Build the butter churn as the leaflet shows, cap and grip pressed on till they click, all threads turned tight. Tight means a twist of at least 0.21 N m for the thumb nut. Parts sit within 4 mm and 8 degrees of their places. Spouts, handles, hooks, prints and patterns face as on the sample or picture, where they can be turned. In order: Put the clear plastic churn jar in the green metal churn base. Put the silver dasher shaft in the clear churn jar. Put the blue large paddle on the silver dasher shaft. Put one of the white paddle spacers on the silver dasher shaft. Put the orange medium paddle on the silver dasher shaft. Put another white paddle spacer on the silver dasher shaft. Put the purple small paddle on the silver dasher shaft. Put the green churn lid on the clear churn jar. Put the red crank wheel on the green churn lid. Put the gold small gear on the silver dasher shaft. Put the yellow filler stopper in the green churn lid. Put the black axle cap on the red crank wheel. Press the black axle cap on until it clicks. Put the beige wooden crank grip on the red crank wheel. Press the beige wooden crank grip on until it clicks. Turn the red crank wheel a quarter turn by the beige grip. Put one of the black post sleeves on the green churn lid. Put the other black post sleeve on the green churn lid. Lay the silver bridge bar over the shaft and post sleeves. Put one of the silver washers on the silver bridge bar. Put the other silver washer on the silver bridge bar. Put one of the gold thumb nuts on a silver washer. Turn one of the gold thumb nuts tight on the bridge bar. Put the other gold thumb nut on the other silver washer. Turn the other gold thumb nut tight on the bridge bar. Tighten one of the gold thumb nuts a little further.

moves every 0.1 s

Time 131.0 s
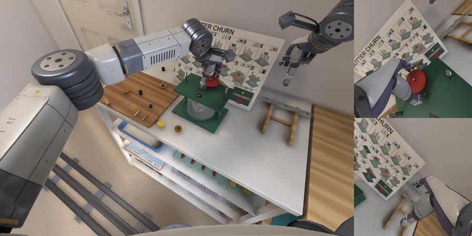C551 R590576366500600500536500593096t515487623i524606624m506606625r490540566l479539560e634535278 L533597382500600500435500424085t514505624i524405625m507404625r490460561l478460556e447550319 E494551

Li500501500l500500503
Lt502500500r500500502l500500502
Lt502499500r500500502
Lt502498500r500500502
Lr500500502l501500501
Lt501498500
hold
Lt501498500l500501501
hold
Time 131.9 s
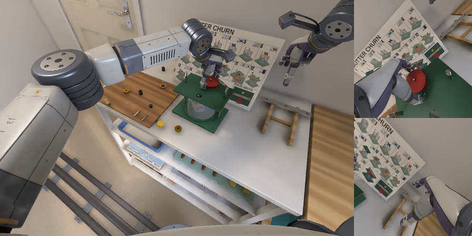C551 R590576366500600500536500593096t515487623i524606624m506606625r490540566l479539560e634535278 L533597382500600500435500424081t515501624i524405625m507405625r490460566l478461560e447550319 E494551

Lt502498500
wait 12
Lt502500501
hold
hold
hold
hold
hold
Lt502500500
hold
Lt501500499
hold
hold
hold
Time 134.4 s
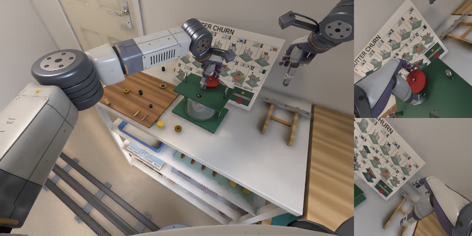C551 R590576366500600500536500593096t515487623i524606624m506606625r490540566l479539560e634535277 L533597382500600500435500424082t515501624i524405625m507405625r490460566l478461560e447550319 E494551

L500499500500504500500t502500500
L500499500500509500500
L500498500500513500500
L500497500500515500500t500500501
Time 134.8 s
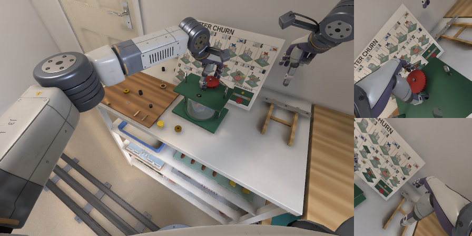C551 R590576366500600500536500593096t515487623i524606624m506606625r490540566l479539560e634535278 L533596382500600500425500433082t516501624i524405625m507405625r490460566l478461560e447551319 E494551

L500486500500512500500t499500500
L500473500500508500500e502486499
L500461500500505500500t499500500
L500458499500504500500e503474497
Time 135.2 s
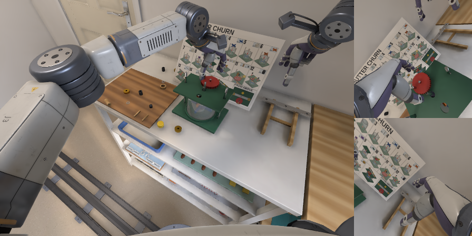C551 R590576366500600500536500593096t515487623i524606624m506606625r490540566l479539560e634535278 L533586382500600500418500442082t516502624i524405625m507405625r490460566l478461560e448548319 E494551

L500465499e503475497
L500474500500502500500e503480497
L500487501
hold
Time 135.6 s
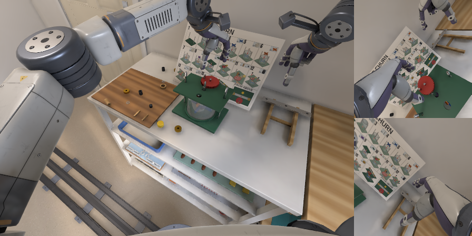C551 R590576366500600500536500593096t515487623i524606624m506606625r490540566l479539560e634535278 L533576382500600500417500444082t515502624i524405625m507405625r490460566l478461560e450540318 E494551

hold
L500500500
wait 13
B501502497
B504505489
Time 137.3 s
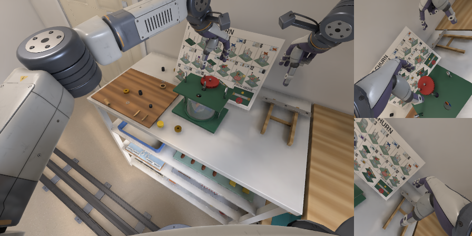C551 R590576366500600500536500593096t515487623i524606624m506606625r490540566l479539560e633535278 L533576382500600500417500444082t515502624i524405625m507405625r490460566l478461560e449540318 E494551

B509510477
B512517464
B516523451
B520528441
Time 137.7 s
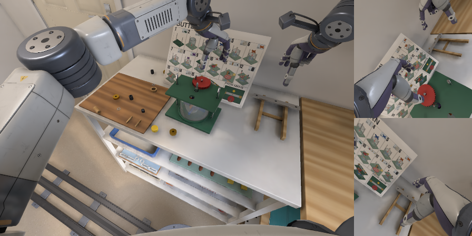C551 R590576366500600500536500593096t515487623i524606624m506606625r490540566l479539560e634535280 L533576382500600500417500444082t515502624i524405625m507405625r490460566l478461560e449540317 E494551

B521534432
B521538426
B521541421
B518543420
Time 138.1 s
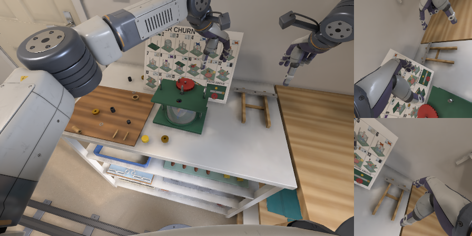C551 R590576366500600500536500593096t515487623i524606624m506606625r490540566l479539560e634535281 L533576382500600500417500444082t515502624i524405625m507405625r490460566l478461560e450540316 E494551

B515543422
B513541426
B509538432
B505534440
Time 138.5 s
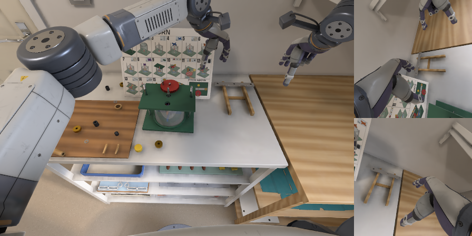C551 R590576366500600500536500593096t515487623i524606624m506606625r490540566l479539560e634535280 L533576382500600500417500444082t515502624i524405625m507405625r490460566l478461560e450540317 E494551

B504529449
B502522460
B501515473
B500507487
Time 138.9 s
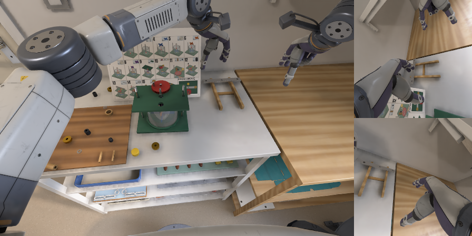C551 R590576366500600501536499593096t515487623i524606624m506606625r490540566l479539560e634535278 L533576382500600500417500444082t515502624i524405625m507405625r490460566l478461560e450540319 E494551

hold
hold
hold
hold
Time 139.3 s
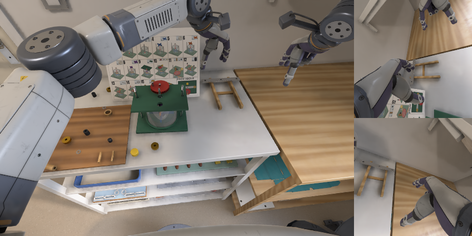C551 R590576366500600500536500593096t515487623i524606624m506606625r490540566l479539560e633535277 L533576382500600500417500444082t515502624i524405625m507405625r490460566l478461560e450540318 E494551

hold
hold
hold
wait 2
E504500
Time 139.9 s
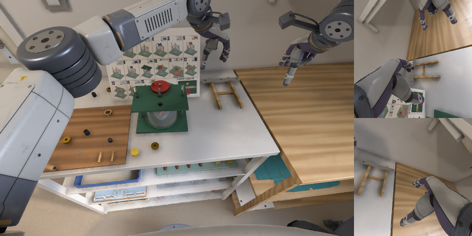C551 R590576366500600500536500593096t515487623i524606624m506606625r490540566l479539560e634535277 L533576382500600500417500444082t515502624i524405625m507405625r490460566l478461560e450540318 E494551

E523500
E549500
E569500
E568500
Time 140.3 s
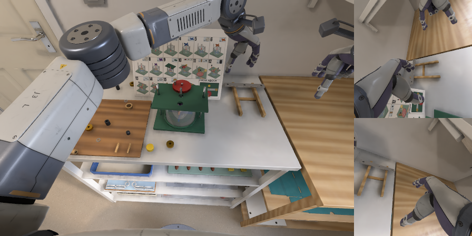C551 R609576351500600500549500587096t515487623i524606624m506606625r490540566l479539560e638535257 L555576376500600500410500457082t515502624i524405625m507405625r490460566l478461560e463540325 E503551

E547500
hold
hold
hold
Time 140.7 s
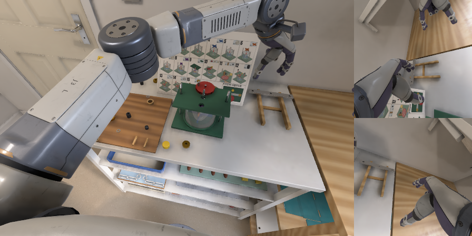C551 R626576332500600500563500578096t515487623i524606624m506606625r490540566l479539560e640535234 L577576365500600500404500473082t515502624i524405625m507405625r490460566l478461560e478540330 E512551

hold
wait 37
L492498505500498500500t500495500i500505500m500505500
L482496511500495500500t500488500i500512500m500512500
L467493520500491500500i500512500m500512500
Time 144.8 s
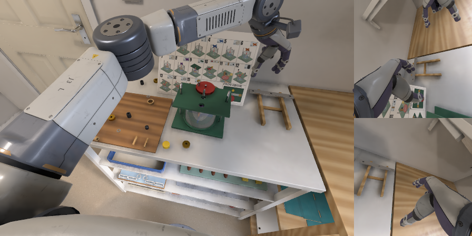C551 R626576332500600500563500578096t515487623i524606624m506606625r490540566l479539560e640535234 L572575368500600500405500468067t515494625i524413625m507412625r490460566l478461560e475540331 E512551

L456491526500488500500t500489500i500512500m500512500
L447490532500485500500t500490500i500505500m500510500e455490509
L444489534500484500500t500492500i500505500m500505500e456489507
L443489534500484500500t500498500i500504500m500504500e458492505
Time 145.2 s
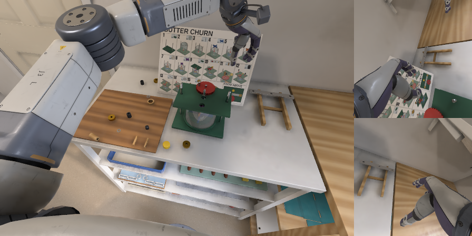C551 R626576332500600500563500578096t515487623i524606624m506606625r490540566l479539560e640535234 L552571380500600500413500450046t515483625i524422625m507423625r490460566l478461560e459536335 E512551

L443489535500484500500t500502500i500501500m500501500e462493503
L443490535499484500500t500497499i500502499m500504499l501500499e463493500
L443490535500484500500t500497500i500501500m500501500l501500500
L443490534500484500500t500495500i500503500m500503500
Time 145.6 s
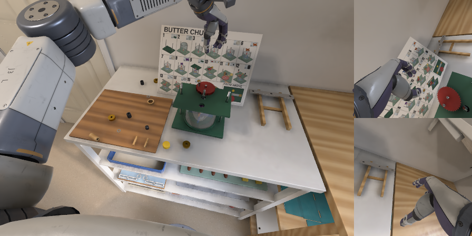C551 R626576332500600500563500578096t515487623i524606624m506606625r490540566l479539560e640535234 L529567394501600500426501432042t516482624i524424625m507426625r490460566l479461559e444534335 E512551

L443492534500484501500t499500500i500499500m500499500
L443494535500484501500i500501500m500499500e476496496
L442496536500483501500e479495496
L443498535500484500500i500501500
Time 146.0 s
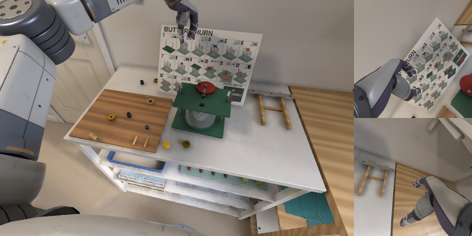C551 R626576332500600500563500578096t515487623i524606624m506606625r490540566l479539560e640535234 L507565407500600500444500417042t515482624i524425625m507425625r490460566l479461560e433533334 E512551

L443499535500484500500
L443505534500484500500
L443510534500483500500
L447519533500485500500e492508500
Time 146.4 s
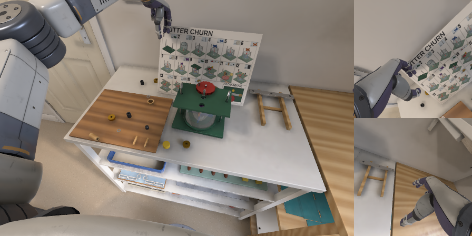C551 R626576332500600500563500578096t515487623i524606624m506606625r490540566l479539560e640535234 L487566419500600500461500408042t515482624i524425625m507425625r490460566l479461560e427535333 E512551

L454526528500487501500e494509500
L468534519501491501500
L481540511501494500500
L493550505
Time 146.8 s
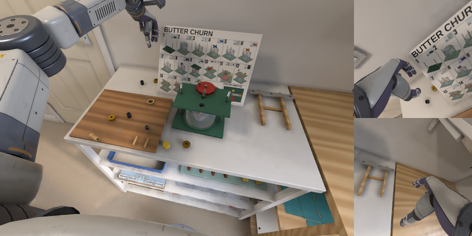C551 R626576332500600500563500578096t515487623i524606624m506606625r490540566l479539560e640535234 L472581428500600500474500403042t515482624i524425625m507425625r490460566l479461560e425540333 E512551

L498558502
L501565500e496526501
L501566500
L500564500
